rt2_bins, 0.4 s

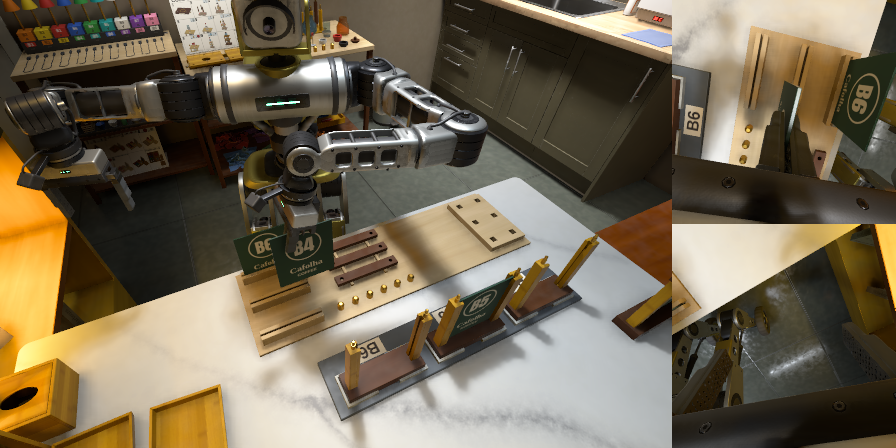R 250 -401 1032, 0 0 -100, 0 -100 0, 110. L 370 -21 976, 8 -20 -98, -97 -26 -2, 2. Base. Camera 854 4 1512, -70 10 -71, 16 99 -1

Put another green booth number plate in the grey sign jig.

0 128 128 128 128 128 128 0 142 201 147 132 130 128 254 128 128 128
